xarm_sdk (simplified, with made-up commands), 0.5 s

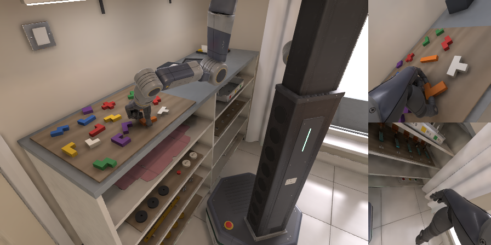R 219 -331 625, -1 0 -100, 100 1 -1, 96, tips 15 -12 123, 21 106 124, 4 106 125, -13 107 122, -28 104 102. L 72 527 879, 0 0 -100, -90 -44 0, 21, tips 16 -21 106, 17 -71 107, 6 -44 71, -10 -40 63, -21 -39 57. Base. Camera -620 503 1327, 81 -16 -56, -22 -98 -4
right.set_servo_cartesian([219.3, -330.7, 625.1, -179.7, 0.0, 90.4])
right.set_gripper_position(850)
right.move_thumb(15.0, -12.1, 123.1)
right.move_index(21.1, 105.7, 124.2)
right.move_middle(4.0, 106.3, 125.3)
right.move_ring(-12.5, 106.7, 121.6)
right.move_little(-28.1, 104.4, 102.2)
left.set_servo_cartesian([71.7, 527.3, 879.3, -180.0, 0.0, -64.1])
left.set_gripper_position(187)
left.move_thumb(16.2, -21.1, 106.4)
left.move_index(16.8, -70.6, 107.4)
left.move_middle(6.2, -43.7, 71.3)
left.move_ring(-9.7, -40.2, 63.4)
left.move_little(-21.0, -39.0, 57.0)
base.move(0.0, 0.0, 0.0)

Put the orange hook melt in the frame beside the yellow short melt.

right.move_thumb(14.9, -12.0, 123.1)
left.set_servo_cartesian([71.7, 527.6, 908.3, -180.0, 0.0, -64.1])
left.set_gripper_position(56)
left.move_thumb(17.2, -28.9, 104.4)
left.move_index(17.9, -62.6, 104.4)
left.move_middle(6.2, -43.8, 66.4)
left.move_ring(-9.7, -40.2, 58.6)
left.move_little(-20.9, -39.8, 53.4)
base.move(-0.3, 0.0, 0.0)
